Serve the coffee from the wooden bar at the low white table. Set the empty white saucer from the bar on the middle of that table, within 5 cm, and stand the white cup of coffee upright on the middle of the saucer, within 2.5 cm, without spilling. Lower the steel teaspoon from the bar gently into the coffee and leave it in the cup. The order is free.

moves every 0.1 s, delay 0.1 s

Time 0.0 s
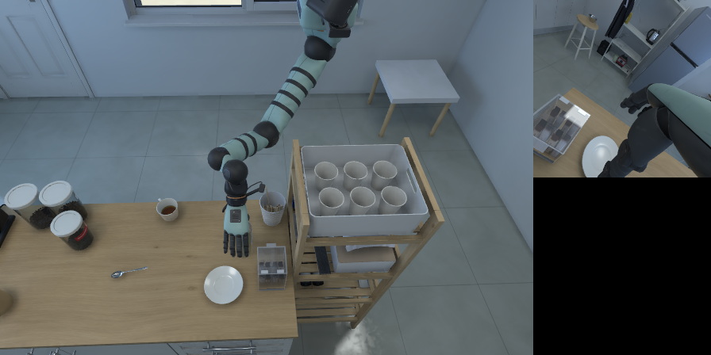C551 R480741384500600500504500400096t515488623i526605624m505606625r484606622l460602603e498710472

hold
B500497502
B500488509
B500475518
B500463526
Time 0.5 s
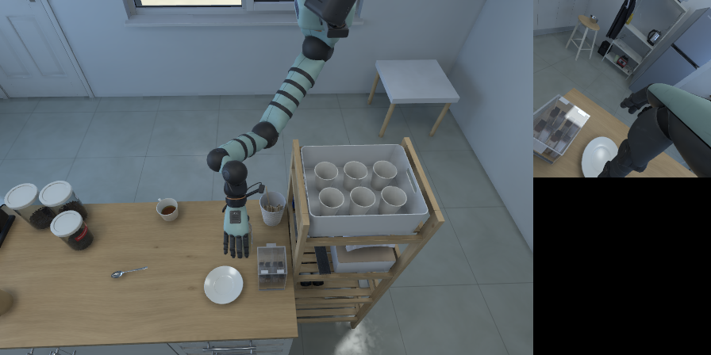C551 R479741382500600500507500400096t515488623i526605624m505606625r484606622l460602603e494710471

B500454532
B500447538
B500441542
B501438545
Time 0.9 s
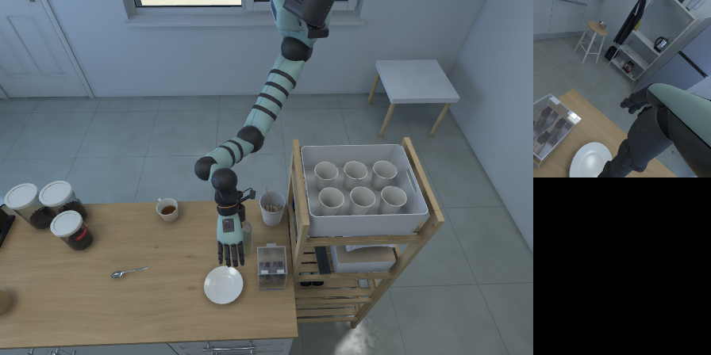C551 R474741373500600500518500402096t515488623i526605624m505606625r484606622l460602603e479710464

B501437545
B501439544
B501443541
B501450536
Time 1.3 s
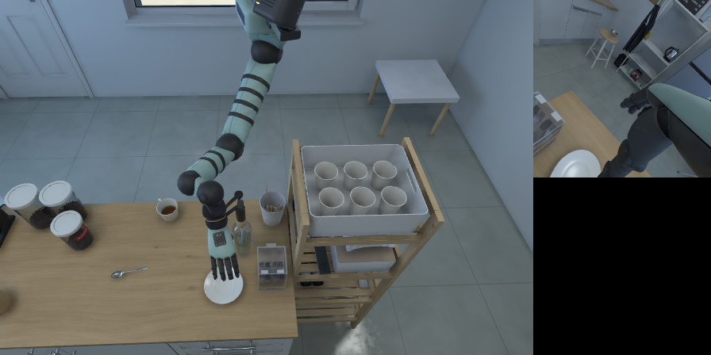C551 R469741363500600500531500405096t515488623i526605624m505606625r484606622l460602603e462710453

B500458530
B500468523
B500480515
B500491507
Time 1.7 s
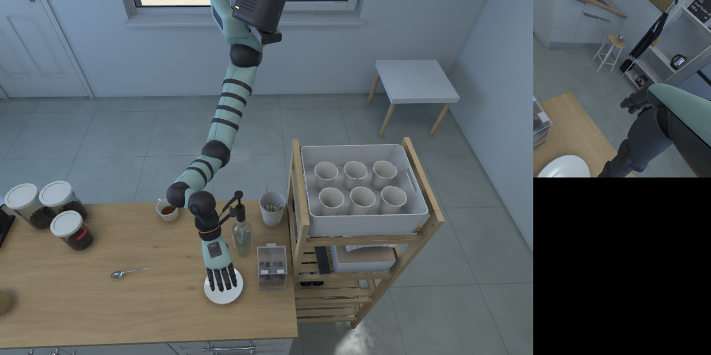C551 R467741357500600500538500408096t515488623i526605624m505606625r484606622l460602603e455710447

B498494505
B494487509
B489475517
B485463525
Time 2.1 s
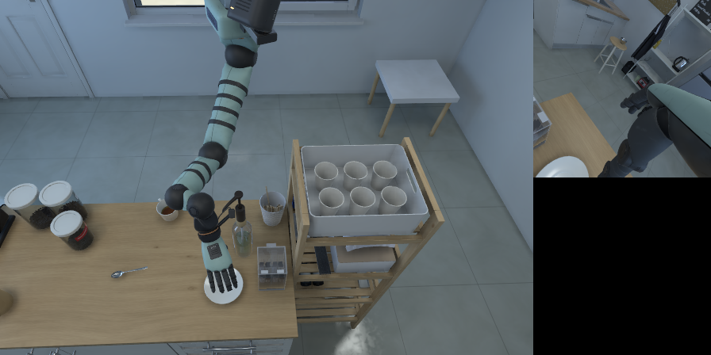C551 R467741356500600500541500409096t515488623i526605624m505606625r484606622l460602603e449710445

B482454531
B480447536
B478443539
B478441540
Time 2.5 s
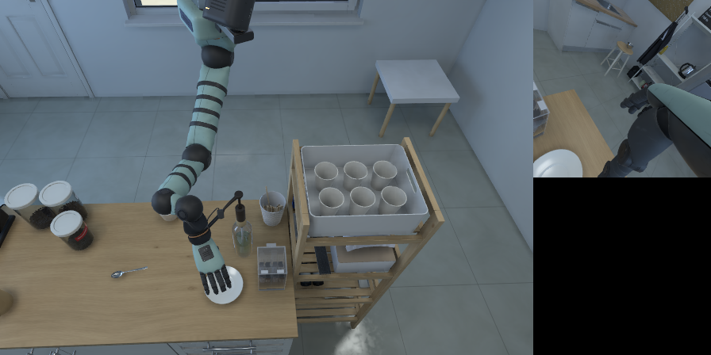C551 R460741355500600500551500414096t515488623i526605624m505606625r484606622l460602603e434710442

B478441540
B479444539
B480448536
B482455532
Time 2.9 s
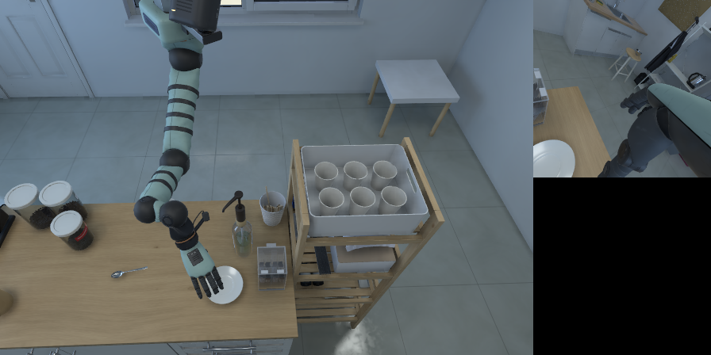C551 R453741352500600500561500421096t515488623i526605624m505606625r484606622l460602603e417710435

B485463526
B489473519
B494483511
hold
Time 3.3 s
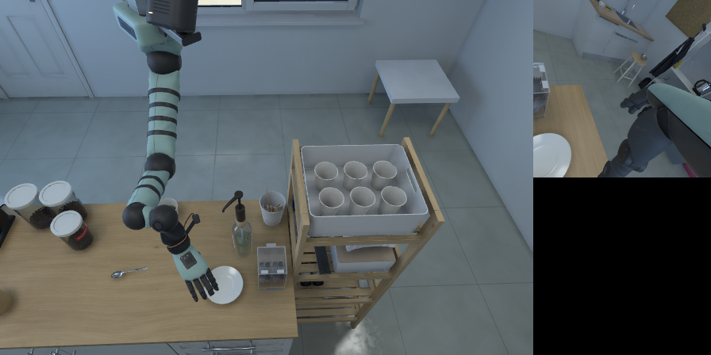C551 R450741351500600500565500424096t515488623i526605624m505606625r484606622l460602603e409710432

hold
hold
hold
hold
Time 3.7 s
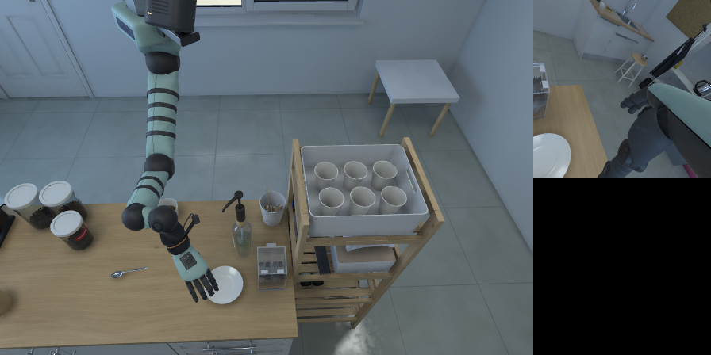C551 R450741351500600500566500424096t515488623i526605624m505606625r484606622l460602603e409710431

hold
Rr500498500
Rr502475500l502490504
Rr505445484l508461504
Rr504441458l512439483
Rr502461446l510448455
Rr500488463l504475457
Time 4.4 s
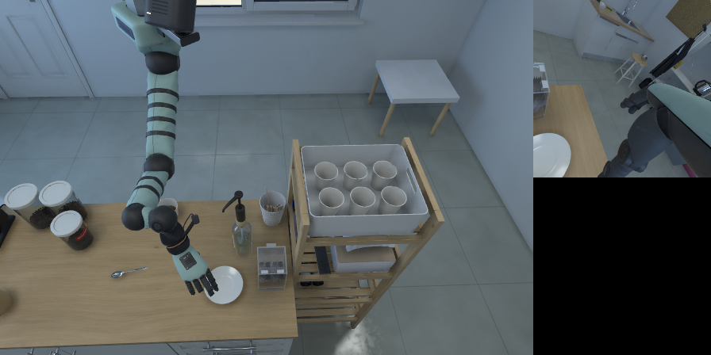C551 R450741351500600500566500424096t515488623i526605624m505606625r489545594l471550599e408710431

Rr500498484l500497475
Rr500499495l500500493
R499501499500501500500t500502501i500498501m500498500r500499497l500500495
R493505495501504500500t500505501i499495501m500494500
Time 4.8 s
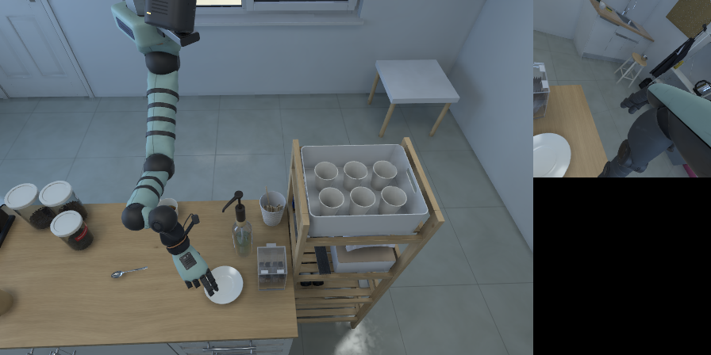C551 R450741350500600500565500424096t515488623i526605624m505606625r489540567l473537563e408710431

R486510490502507499500t500508501i499492501m500491500
R479514484503511499500t500510501i499490500m500490500
R475518480504515499500t500511500i499490500m500489500
R474520481505517499500t500511500i499490500m500489500
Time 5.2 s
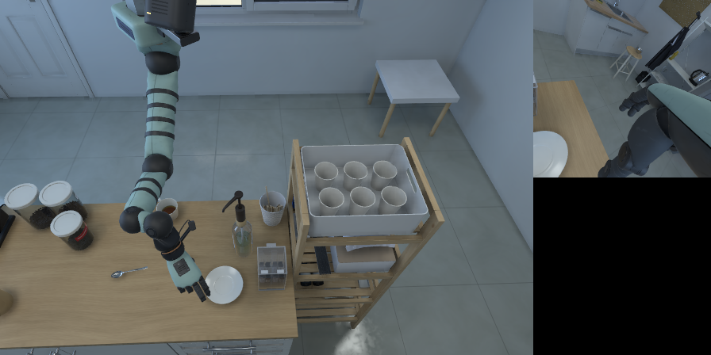C551 R443746345502600504555503416083t515498624i525595626m505596625r489540566l473538559e406711432

R475521483505518498500t500511500i499490500m500489500
R478520486504518498500t500511500i499489500m500489500
R481520489504518499500t500511500i499489500m500489500
R484519492504518499500t500511500i499489500m500489500
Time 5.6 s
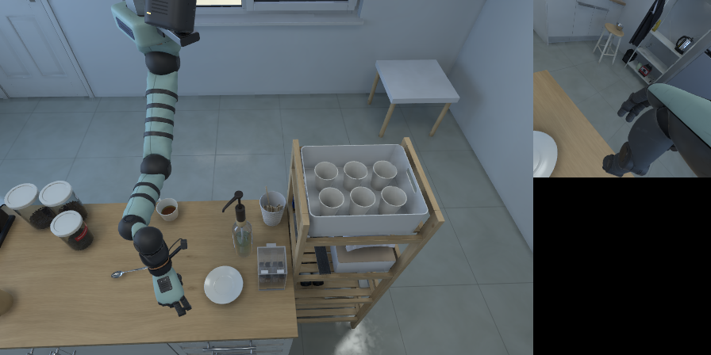C551 R433756338507599511531509405056t515511624i524582626m505582625r489540566l473538559e405713433

R486518494504517499500t500510500i499489500m500489500
R488518496504517499500t500509500i499489500m500489500
R491518498505518499500t500509500i499494500m500495500
R493518500505518499500t500503500i500496500m500495500
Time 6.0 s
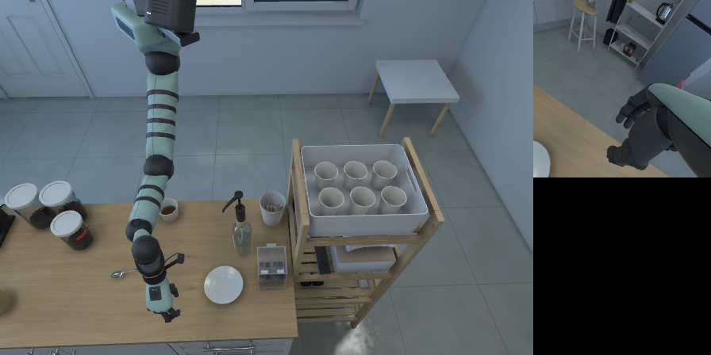C551 R427764336513598517505516401031t515523625i522568626m505569625r489540566l473538559e408715435

R494517501504518500500t500504500
R496517504505518500500t500502499i500497499m500498499
R499516506505517499500t500508498i500495499m500496499r500501498l500500498
R499515507504517499500t500501500i500499500m500499500r500501500l500499500
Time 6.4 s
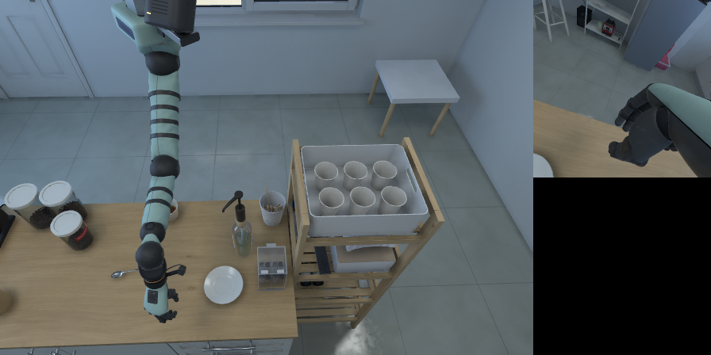C551 R425771337519596520482523405024t515527624i522566626m505566625r489540566l473538559e411717436

R500516509505518499500m500500501l500500501
R503517511505517499500i500503500r500500501l500500501
R504515511505517499500m500501500
R505516513505517499500i500501500
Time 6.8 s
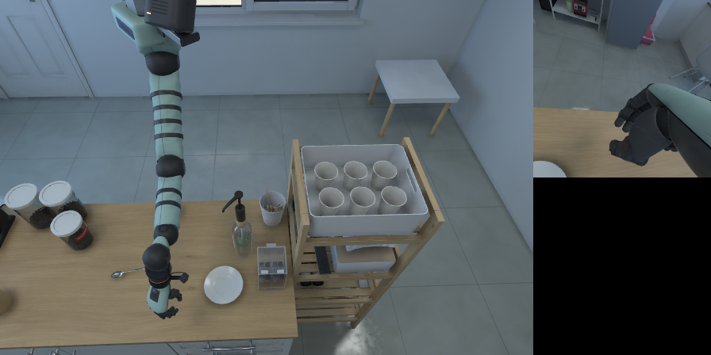C551 R425777341527594521458531415021t515529624i522565625m505565626r489541566l473537560e416717437

R506515513505518499500
R508516516506517499500
R508514516505517499500
R509514517505517499500
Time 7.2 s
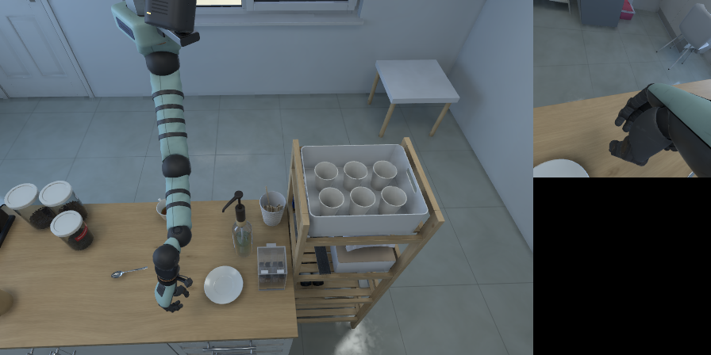C551 R428784347534592520438538432022t515528624i522566625m505565625r489541566l473538559e421717437

R511515520506517499500
R512514520505517499500
R512514521505517499500
R512513521505517499500
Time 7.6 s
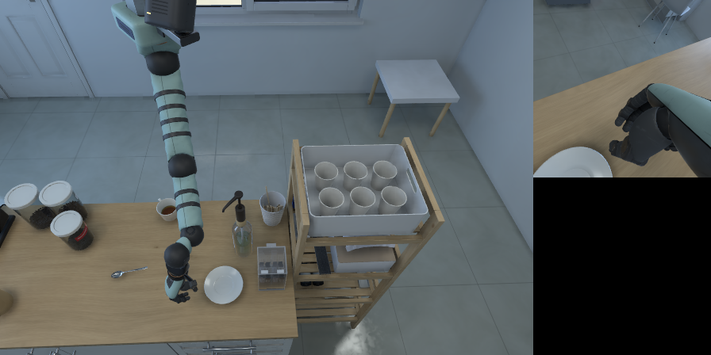C551 R433791355541590517423544454022t515528624i522566625m505565625r489541566l473538559e426718439

R512511518505515499500
R509509514504511499500
R506505509502507499500
R503502505
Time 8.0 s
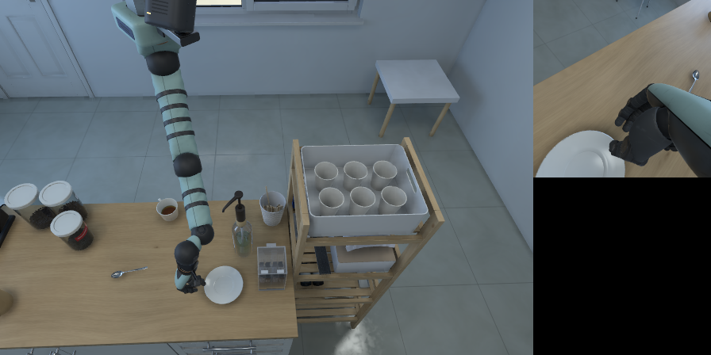C551 R438796363546588513416548475022t515528624i522566625m505565625r489541566l473538559e430719441

hold
hold
R500508499501500500500
R501517499
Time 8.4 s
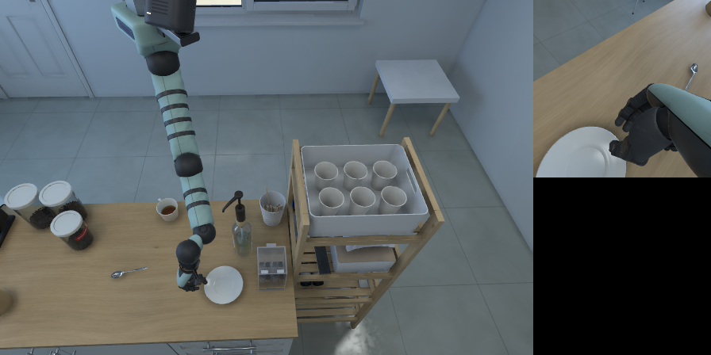C551 R439797364547588512415548478022t515528624i522566625m505565625r489541566l473538559e430719441

R501522500
R502524501
R503522501
R505517501
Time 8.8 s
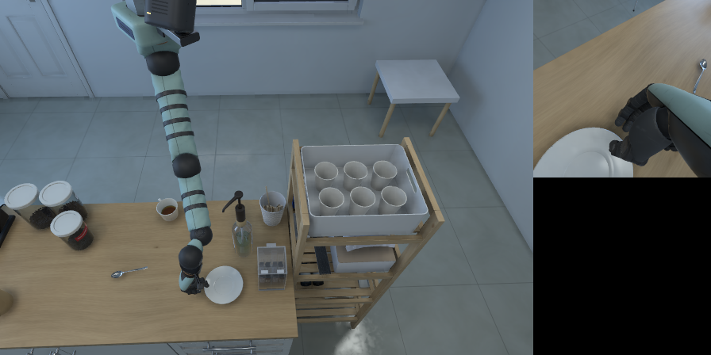C551 R440807365547588513415548478022t515528624i522566625m505565625r489541566l473538559e428720441

R507510501
R509505502
R509502502
R508501502
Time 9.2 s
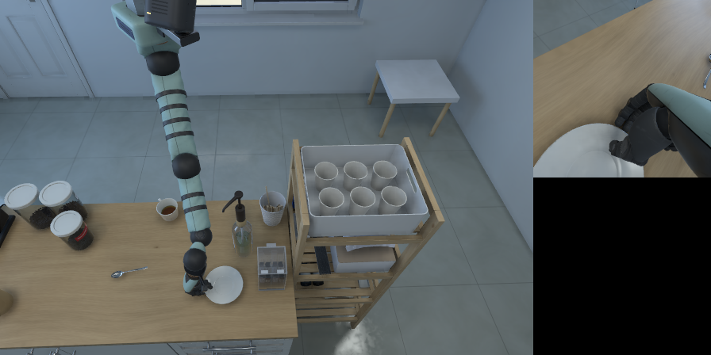C551 R442810365547587512415548478022t515528624i522565625m505565625r489541566l473538559e429719441

hold
hold
hold
Rt500504500i500498500m500497500
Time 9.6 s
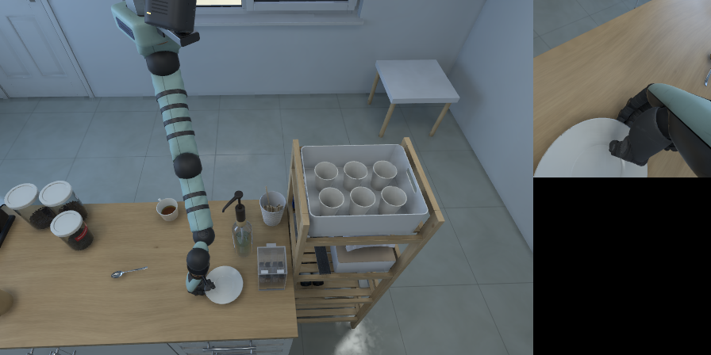C551 R444810365547588512415548478021t515528624i522564625m505565625r489541566l473538559e430719441

Rt500505500i500496500m500495500
Rt500505500
Rt500505500i500502500m500495500
Rt500504500m500495500
Rt500504500m500499500
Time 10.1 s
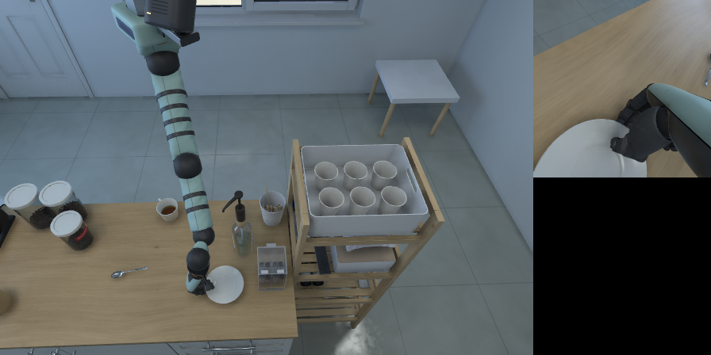C551 R444811366547587513415549478013t515534624i522562625m505561625r489541566l473538559e430719441

Rt500504500m500501500
Rt500504500
Rt500504500
Rt500505500m500500499
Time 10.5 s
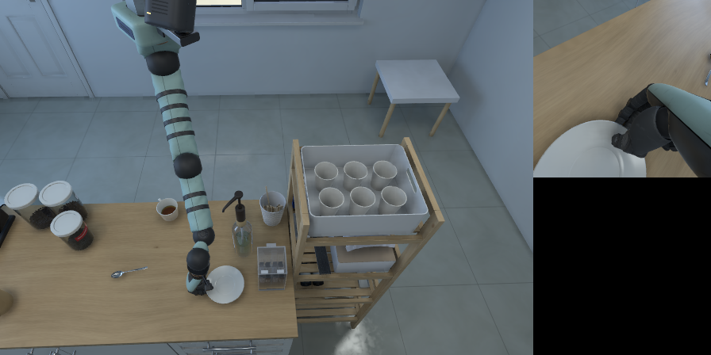C551 R444811366547587512415549478008t515539624i522564625m505561626r489541566l473538559e430719441

Rt500505498i500499500m500495498
Rt502516493i499493498m500490496r500500497l500500498
Rt503525487i499487496m500485493
Rt504526486i499488495m500484492r500500497l500500497
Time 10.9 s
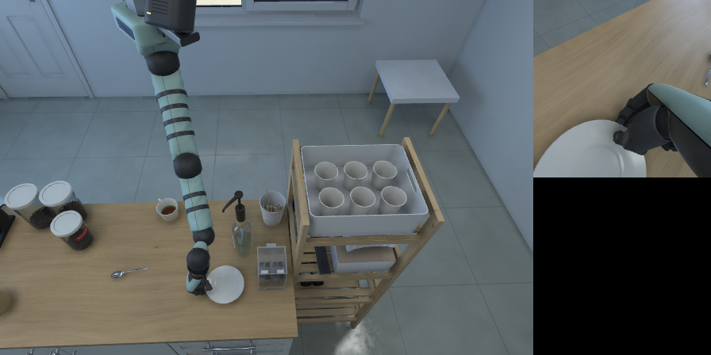C551 R444811366547587513415549478000t515545623i522561624m505560625r489541564l473538558e429719441

R500499500501500499500t504523488i499489496m500483492r500500497
R500497500501500497500t504522489l500500498
R499495500501500494500i499489496r500500497l500500498
R498494500502500491500r500500497l500500498
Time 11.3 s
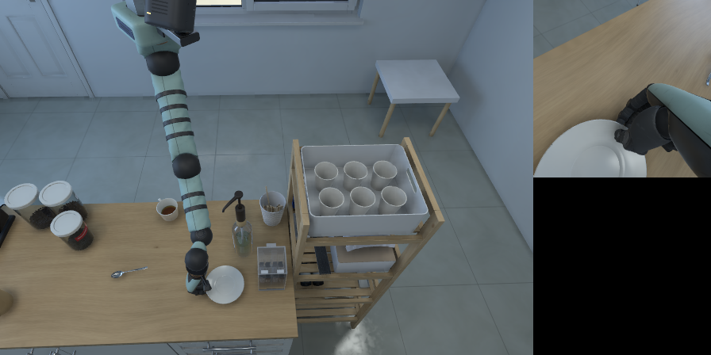C551 R445809366551585514418553478000t515546622i522560624m505558625r489541561l473538555e427722443

R498492498503500490500
R498491499503500491500m500486492r500501497l500501498
R498492499502500492500
R497493500502500491500
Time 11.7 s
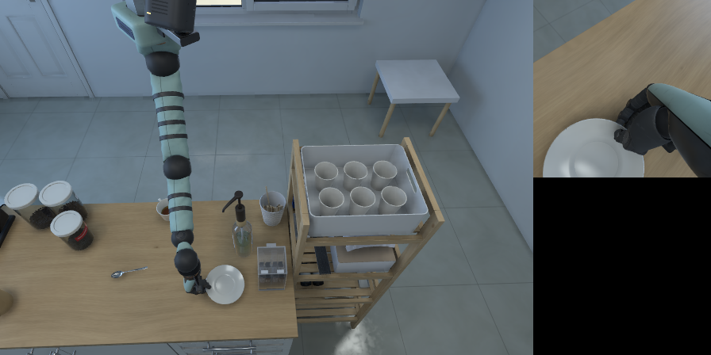C551 R445806366562577517426564481000t516545622i522559624m505556624r488541557l473538553e417723442

R493489499503501487500t503523488r500501499l500501498
R486485499503503484500
R475483500502507485500
R467483502502510487500i499490497m500489495r500501499l500501499
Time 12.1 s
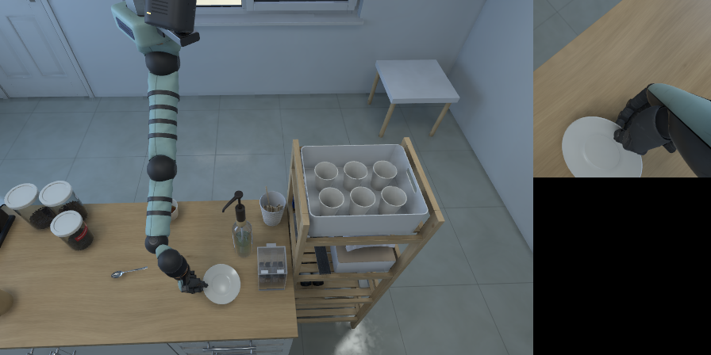C551 R439800365576563515439578486000t516545623i522559623m505556623r488542556l472539551e405715435

R463484501502512488500
R462483499501513489500
R462485501501512490500
R465486502501511491500
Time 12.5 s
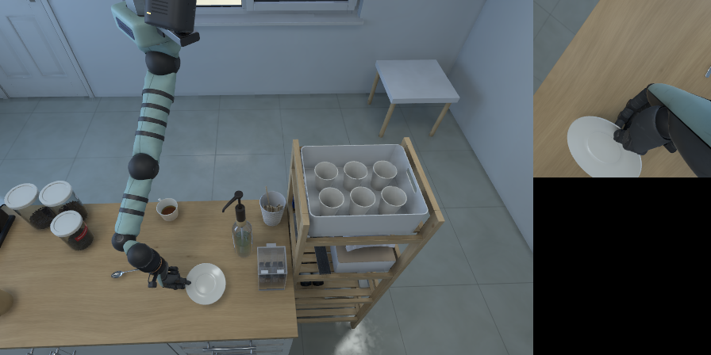C551 R425793365586551502449586497000t516545623i521558624m505556623r488543555l472540551e393714435

R471488500501509492500
R477490500500507494500
R483493500500506496500
R489496501501504497500
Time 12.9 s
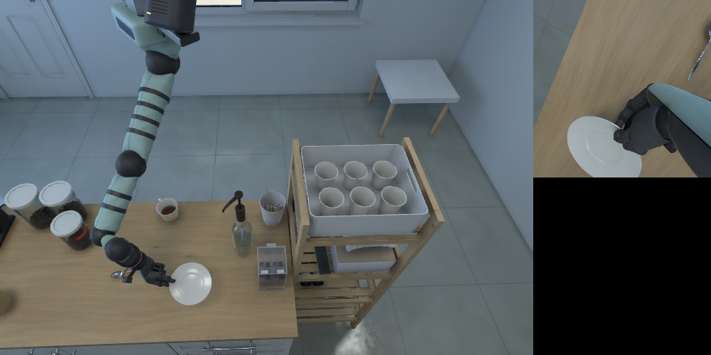C551 R413788365590543490457590504000t516544623i521558624m505556624r488543555l472540551e383712437

R495497500
R498499500500500499500
hold
hold
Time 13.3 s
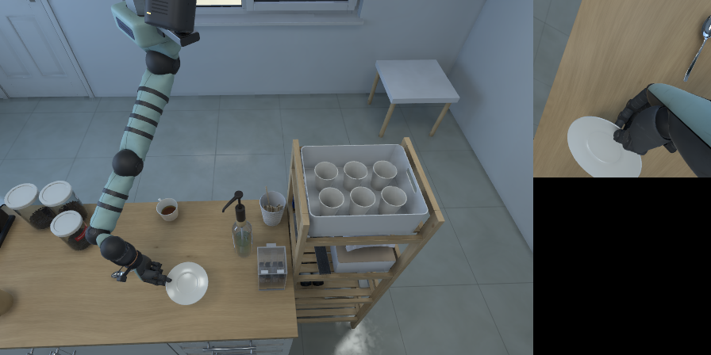C551 R411788365591541489460591505000t516544623i521558624m505556624r488543555l472540551e380711437

hold
hold
B500502500
B498505499
B496509497
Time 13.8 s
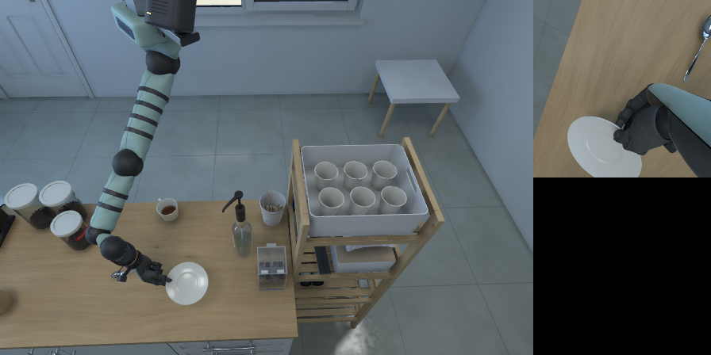C551 R411788365591541489460591505000t516544623i521558624m505556624r488543555l472540551e381711438

B493514496
Rt502525487i499490496m500490496 B490518496
B488523495
B486528493
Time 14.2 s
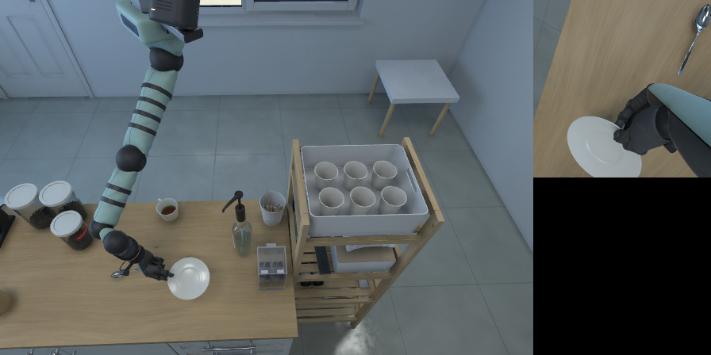C551 R412788372590541488460591506000t515544623i521558623m505556624r488543555l472540551e383711446

B484532492
B483536491
B481540490
B479543489
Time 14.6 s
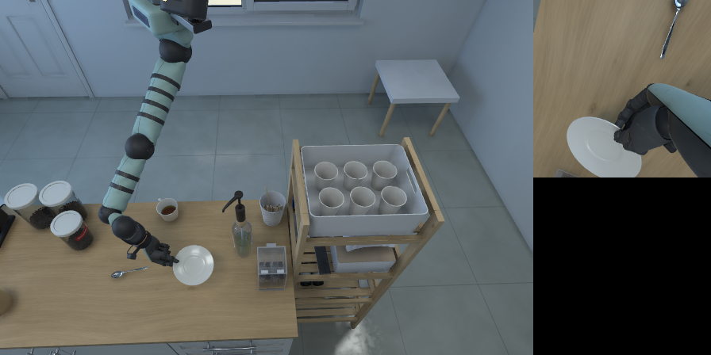C551 R415788385590541486460591507000t515544623i521558623m505556624r488543555l472540551e386711458

B476547488
B475550487
B474553487
B473555486
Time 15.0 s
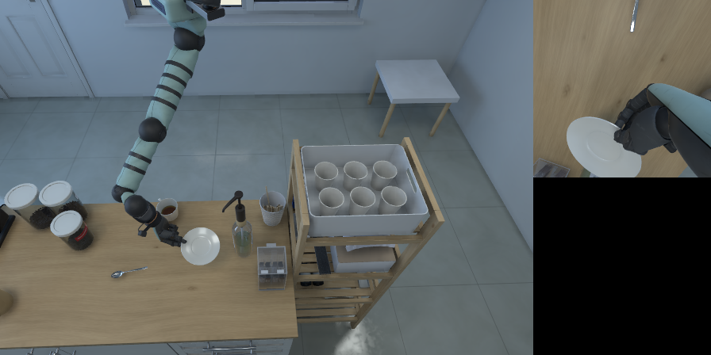C551 R419788406590541482460591508000t515544623i521558623m505556624r488543555l472540551e394711480

B472558486
B471560485
B470562485
B469563484
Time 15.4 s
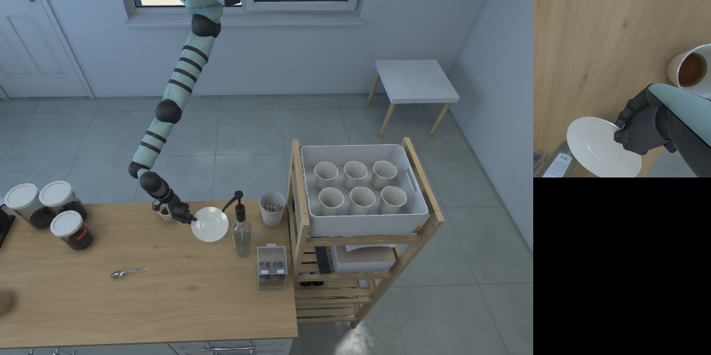C551 R427788435589541478460591510000t515544623i521558623m505556624r488543555l472540551e407711514

B468564484
B468565484
B468565484
B468565484
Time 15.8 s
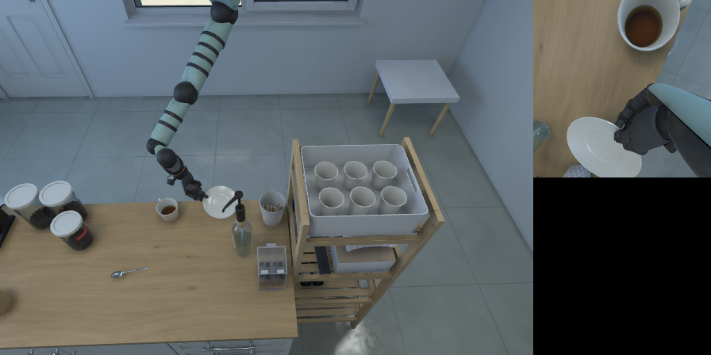C551 R436788464587541474461591512000t515544623i521558623m505556624r488543555l472540551e420711544

B469565484
B469565484
B469563484
B470562484
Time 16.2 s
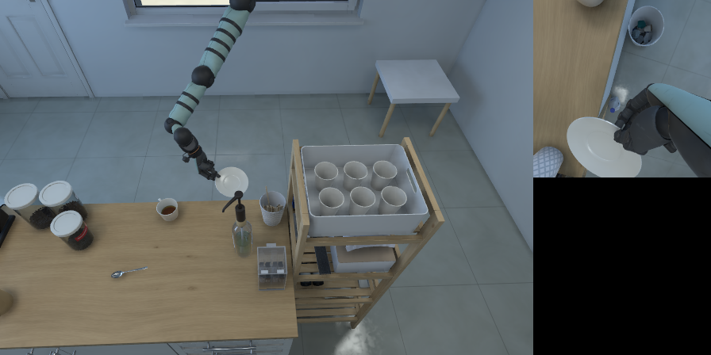C551 R447788492586541469462591514000t515544623i521558623m505556624r488543555l472540551e434711573

B471560485
B472558486
B472555486
B474553487
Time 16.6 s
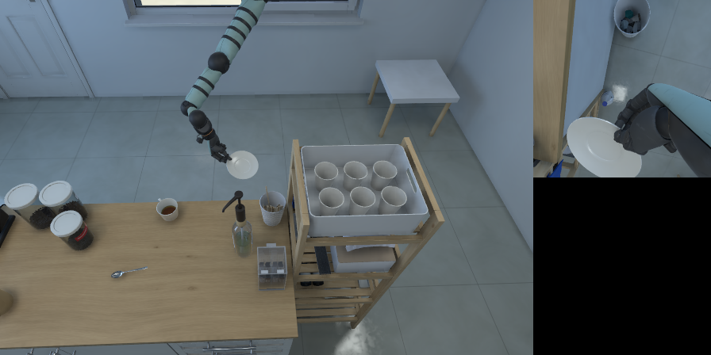C551 R456788514585541466462591516000t515544623i521558623m505556624r488543555l472540551e445711592

B476550488
B477547488
B478543489
B480539490
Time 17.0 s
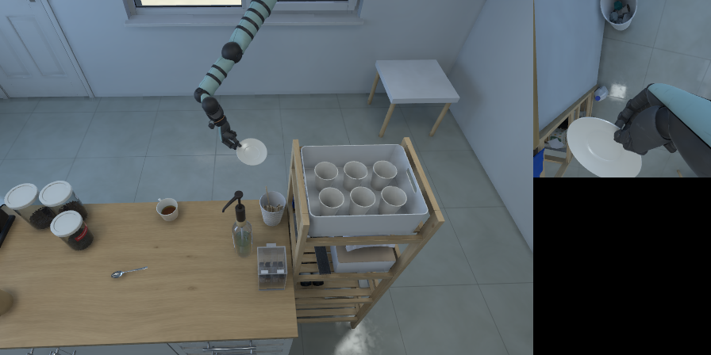C551 R468788538583541462463591517000t515544623i521558623m505556624r488543555l472540551e461711618

R500499499 B483535491
B485531492
B486528493
B488523494
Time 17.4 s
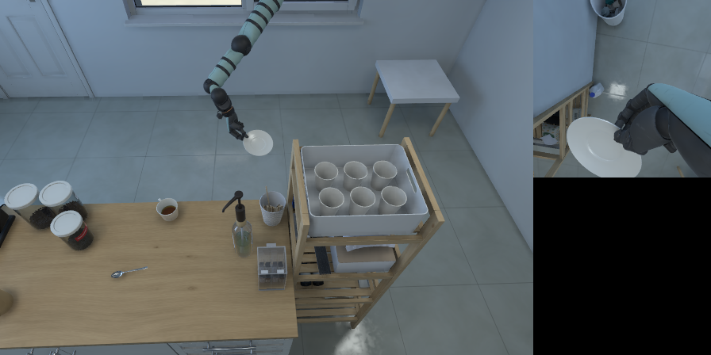C551 R475788552582541460464591518000t515544623i521558623m505556624r488543555l472540551e470711631

B491518496
B494513497
B496509498
B498504499
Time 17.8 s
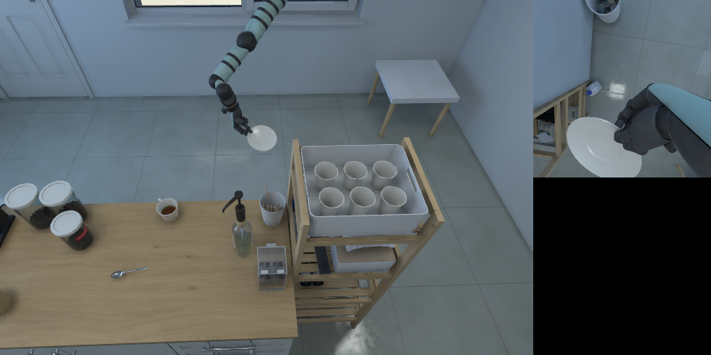C551 R479788559581541459464591519000t515544623i521558623m505556624r488543555l472540551e474711637

Rt504525487m500490496 B500502501
B503504505
B506507510
B509511515
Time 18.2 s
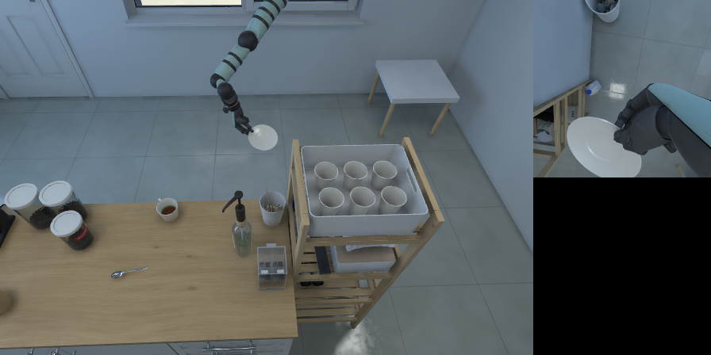C551 R480788559582541459464591519000t515544623i521558623m505556624r488543555l472540551e476711637

B512514520
B515517524
B518520529
B520524533
